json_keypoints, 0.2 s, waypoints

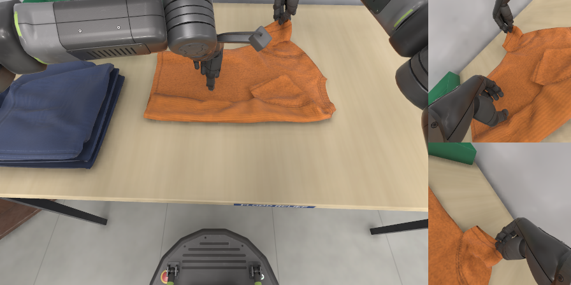R 757 -197 62, 1 0 -100, 89 46 1, 0, tips 16 50 121, 21 58 126, 4 52 124, -13 49 122, -27 51 109. L 532 3 59, -4 0 -100, -99 15 4, 29, tips 15 -25 124, 21 -69 125, 4 -69 125, -12 -70 122, -28 -72 109. Base. Head 0 52. Camera 155 -1 435, 47 0 -88, 0 -100 0
{"right": {"points": [756.4, -197.0, 181.7, 748.3, -201.6, 61.6, 766.1, -192.3, 61.7], "thumb": [16.0, 49.7, 121.0], "index": [21.2, 57.7, 126.5], "middle": [3.7, 52.2, 123.8], "ring": [-12.7, 49.3, 121.6], "little": [-27.3, 51.1, 108.9]}, "left": {"points": [536.0, 2.6, 178.9, 507.1, 7.0, 59.9, 556.0, -0.5, 58.0], "thumb": [15.0, -24.6, 124.3], "index": [21.3, -69.0, 125.5], "middle": [4.0, -69.1, 125.4], "ring": [-12.4, -69.7, 121.7], "little": [-27.9, -71.8, 109.5]}, "base": [0.0, 0.0, 0.000], "head": [0.001, 0.900]}

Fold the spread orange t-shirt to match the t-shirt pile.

{"right": {"points": [756.3, -197.0, 181.8, 748.2, -201.7, 61.7, 766.1, -192.4, 61.8], "thumb": [18.8, 69.1, 110.3], "index": [19.4, 37.7, 118.0], "middle": [4.1, 47.9, 121.7], "ring": [-12.7, 49.2, 121.6]}, "left": {"points": [536.1, 3.4, 182.4, 507.0, 7.9, 63.4, 556.4, 0.3, 61.5], "thumb": [15.2, -24.8, 124.4], "index": [21.3, -69.4, 125.5], "middle": [4.0, -69.5, 125.3], "ring": [-12.4, -70.1, 121.7], "little": [-27.9, -72.0, 109.5]}, "base": [0.1, 0.0, 0.000]}
